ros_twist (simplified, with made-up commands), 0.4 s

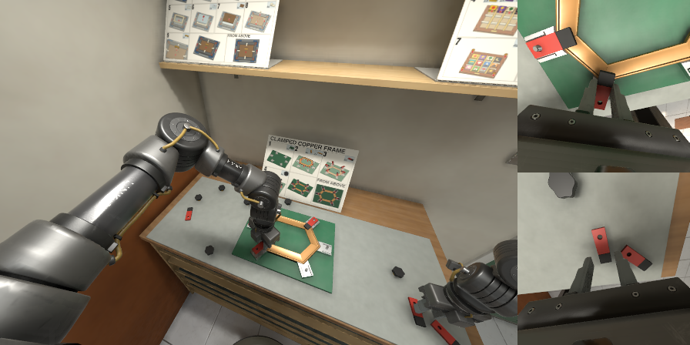R 303 -466 60, 0 0 -100, -18 -98 0, 36. L 454 25 70, 0 1 -100, -70 -72 0, 23. Base. Camera 133 8 691, 76 8 -65, 10 -99 0

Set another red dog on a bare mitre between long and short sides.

right_twist: {linear: {x: -0.001, y: -0.002, z: -0.024}, angular: {x: 0.00, y: 0.01, z: -0.01}}
right_gripper: {position: 0.036}
left_twist: {linear: {x: 0.000, y: 0.000, z: 0.000}, angular: {x: 0.00, y: 0.00, z: 0.00}}
left_gripper: {position: 0.000}
cmd_vel: {linear: {x: 0.000, y: 0.000}, angular: {z: 0.000}}
